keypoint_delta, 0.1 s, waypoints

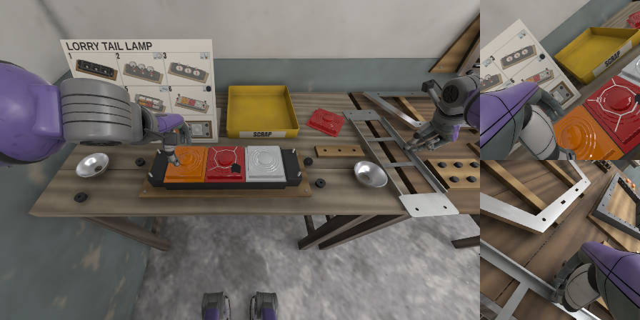R 568 440 368, -28 96 -5, 96 29 6, 0, tips 15 39 124, 24 52 125, 6 52 125, -10 43 56. L -149 337 272, 0 100 0, -11 0 -99, 55, tips 15 -12 124, 24 -82 125, 7 -82 125, -10 -40 66. Base. Head 0 54. Camera 435, 0 81 58, 100 0 0

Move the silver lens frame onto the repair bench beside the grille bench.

R499498501497499498506502498t508545471i494480489m498478485r500500500 L500500500499500495500500504t500500500i500500500m500500500r500500499 B500499500 E500499
